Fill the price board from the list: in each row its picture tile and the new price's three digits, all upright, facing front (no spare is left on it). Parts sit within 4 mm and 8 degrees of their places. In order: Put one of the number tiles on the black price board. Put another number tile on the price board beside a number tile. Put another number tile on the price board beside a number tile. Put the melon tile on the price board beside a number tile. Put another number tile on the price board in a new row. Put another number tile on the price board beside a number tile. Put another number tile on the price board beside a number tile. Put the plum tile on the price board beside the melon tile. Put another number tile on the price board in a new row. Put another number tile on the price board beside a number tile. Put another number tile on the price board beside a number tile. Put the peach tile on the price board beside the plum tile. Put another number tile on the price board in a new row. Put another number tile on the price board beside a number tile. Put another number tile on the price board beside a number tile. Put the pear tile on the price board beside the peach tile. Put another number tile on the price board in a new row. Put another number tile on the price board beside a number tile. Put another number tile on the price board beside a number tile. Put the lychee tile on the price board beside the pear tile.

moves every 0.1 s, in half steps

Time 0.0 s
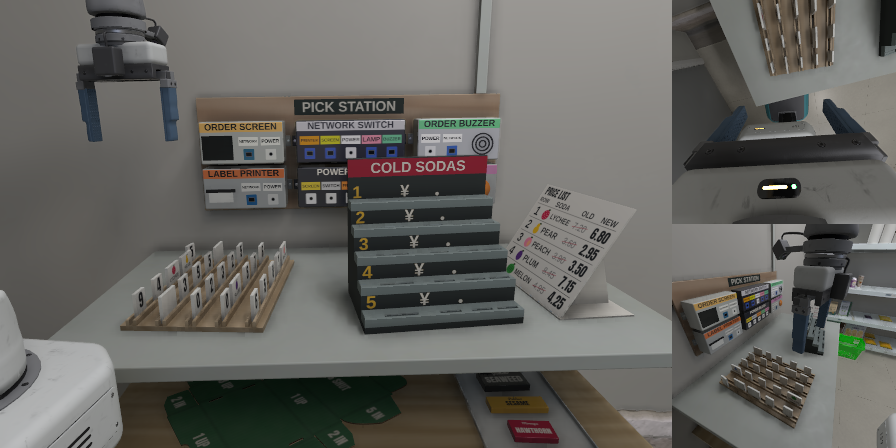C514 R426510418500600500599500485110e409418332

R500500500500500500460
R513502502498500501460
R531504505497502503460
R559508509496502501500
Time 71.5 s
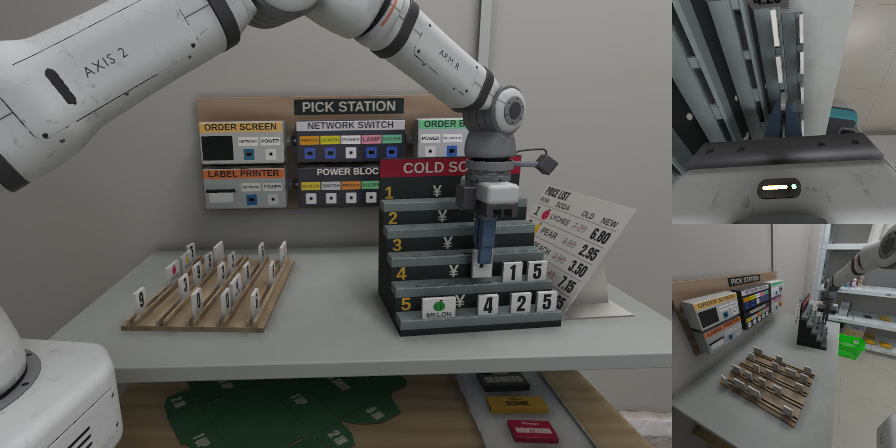C514 R558560420500600499510499400004e483464379

hold
hold
R500498500
hold
hold
R500498500
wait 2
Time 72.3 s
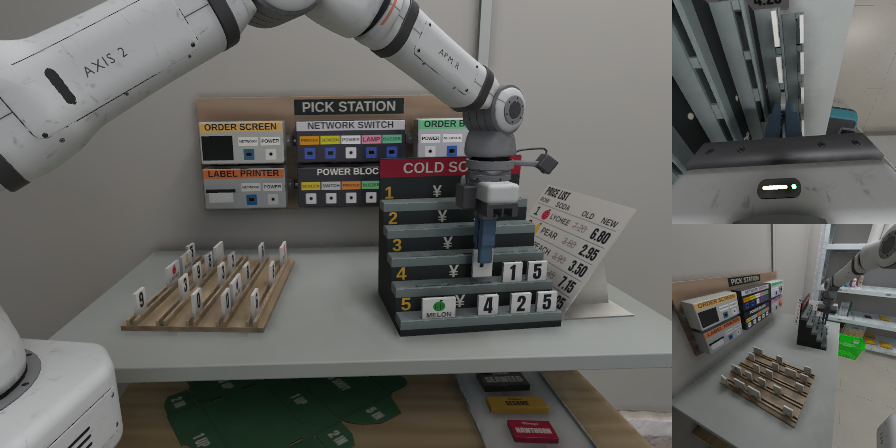C514 R558559420500600500510500400004e483464379

R498506501
R498512501
R497520500
R499524498
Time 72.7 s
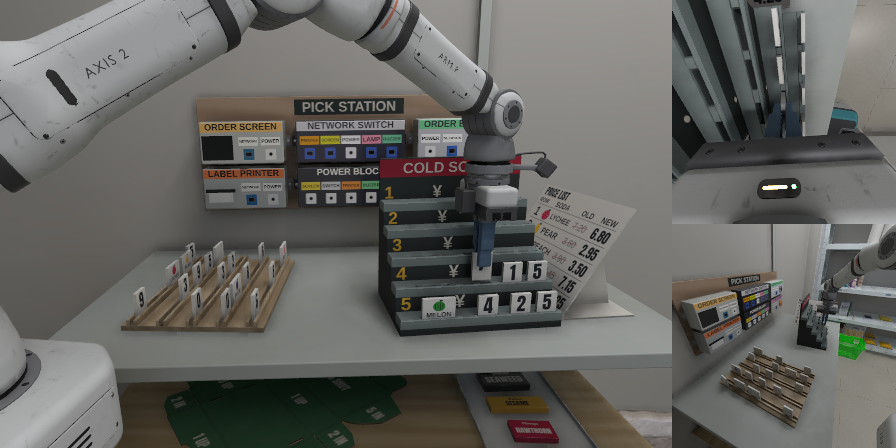C514 R558561420500600500510500400004e483465379

R499524498
R500520500
R500512500
hold
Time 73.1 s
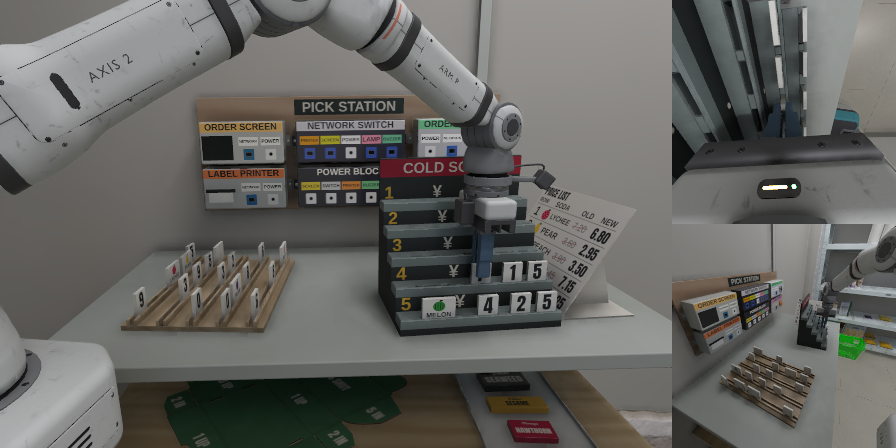C514 R558566420500600500510500400004e484467380

hold
hold
R500498500500498500515
hold
R500500500500500500500
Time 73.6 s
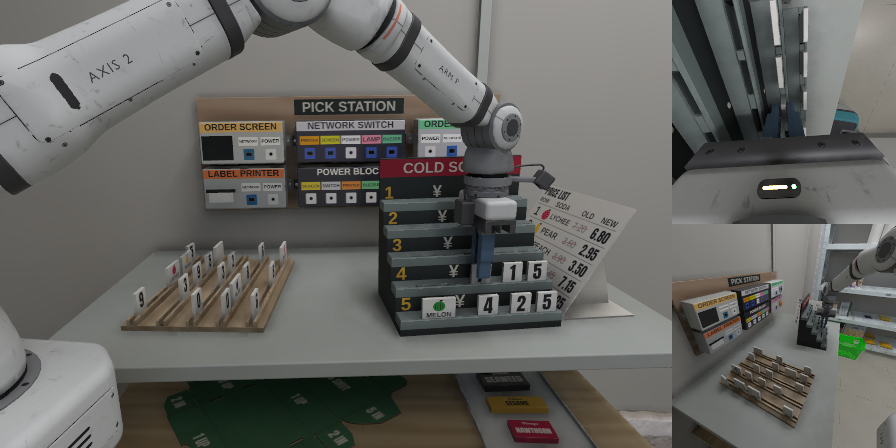C514 R558565420500600500511500401013e484467380

R500500500
hold
hold
R500496500
R500480500
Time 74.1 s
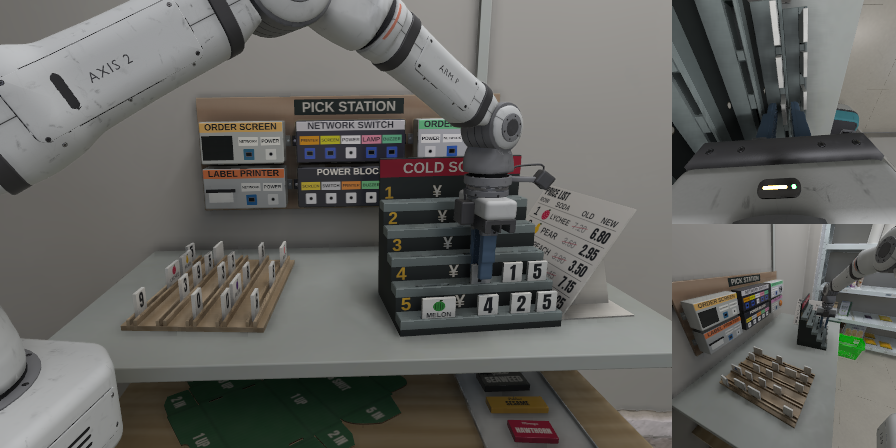C514 R558565420500600499510500401019e484467380

R499460498
R485450498500492500500
R466454498500482500500
R436462497500472500500
